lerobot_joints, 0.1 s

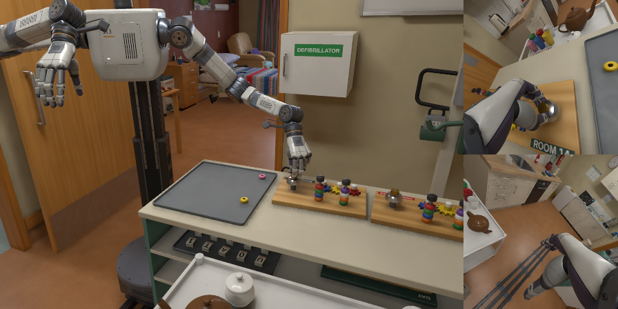R joints 88 13 -76 86 -128 90 -112, 624 21 448, 0 0 -100, 100 0 0, 96, tips 15 -12 123, 21 106 124, 4 106 125, -13 107 122, -28 104 102. L joints -21 39 37 77 62 -52 -33, 343 659 88, -1 1 -100, -98 -20 1, 17, tips 15 -31 124, 24 -64 125, 6 -62 125, -10 -43 56, -22 -42 51. Torso joints 914. Base. Camera 1474 485 640, -92 -5 -39, -4 100 -2
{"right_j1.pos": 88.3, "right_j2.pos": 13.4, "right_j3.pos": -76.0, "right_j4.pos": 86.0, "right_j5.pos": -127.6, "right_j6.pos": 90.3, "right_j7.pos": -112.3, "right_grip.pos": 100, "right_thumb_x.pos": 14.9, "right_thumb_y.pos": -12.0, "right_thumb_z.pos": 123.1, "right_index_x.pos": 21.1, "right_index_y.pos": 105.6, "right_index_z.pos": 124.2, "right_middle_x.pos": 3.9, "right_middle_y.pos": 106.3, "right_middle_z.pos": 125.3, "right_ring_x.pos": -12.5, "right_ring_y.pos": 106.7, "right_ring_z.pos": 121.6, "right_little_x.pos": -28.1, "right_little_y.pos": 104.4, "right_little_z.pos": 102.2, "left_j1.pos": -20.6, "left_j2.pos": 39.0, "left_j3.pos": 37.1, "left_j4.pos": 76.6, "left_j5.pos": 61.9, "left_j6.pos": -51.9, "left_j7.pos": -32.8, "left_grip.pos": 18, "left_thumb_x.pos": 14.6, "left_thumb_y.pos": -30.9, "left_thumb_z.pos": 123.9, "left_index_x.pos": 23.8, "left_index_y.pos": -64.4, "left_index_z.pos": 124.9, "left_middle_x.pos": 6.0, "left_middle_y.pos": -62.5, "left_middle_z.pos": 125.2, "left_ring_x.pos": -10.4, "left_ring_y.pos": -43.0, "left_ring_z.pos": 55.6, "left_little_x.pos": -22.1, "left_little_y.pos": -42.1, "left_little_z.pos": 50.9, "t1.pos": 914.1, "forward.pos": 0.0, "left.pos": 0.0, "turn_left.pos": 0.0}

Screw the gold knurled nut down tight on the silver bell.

{"right_j1.pos": 88.3, "right_j2.pos": 13.4, "right_j3.pos": -76.0, "right_j4.pos": 85.9, "right_j5.pos": -127.6, "right_j6.pos": 90.2, "right_j7.pos": -112.3, "right_grip.pos": 100, "right_thumb_x.pos": 14.9, "right_thumb_y.pos": -12.0, "right_thumb_z.pos": 123.1, "right_index_x.pos": 21.1, "right_index_y.pos": 105.6, "right_index_z.pos": 124.3, "right_middle_x.pos": 3.9, "right_middle_y.pos": 106.3, "right_middle_z.pos": 125.3, "right_ring_x.pos": -12.6, "right_ring_y.pos": 106.7, "right_ring_z.pos": 121.6, "right_little_x.pos": -28.1, "right_little_y.pos": 104.4, "right_little_z.pos": 102.2, "left_j1.pos": -15.1, "left_j2.pos": 45.8, "left_j3.pos": 33.4, "left_j4.pos": 62.7, "left_j5.pos": 81.3, "left_j6.pos": -63.3, "left_j7.pos": -68.0, "left_grip.pos": 3, "left_thumb_x.pos": 15.8, "left_thumb_y.pos": -41.9, "left_thumb_z.pos": 121.0, "left_index_x.pos": 22.7, "left_index_y.pos": -58.0, "left_index_z.pos": 123.1, "left_middle_x.pos": 5.9, "left_middle_y.pos": -56.3, "left_middle_z.pos": 123.0, "left_ring_x.pos": -10.6, "left_ring_y.pos": -43.3, "left_ring_z.pos": 55.5, "left_little_x.pos": -21.7, "left_little_y.pos": -42.1, "left_little_z.pos": 50.8, "t1.pos": 914.4, "forward.pos": 0.0, "left.pos": 0.0, "turn_left.pos": 0.0}
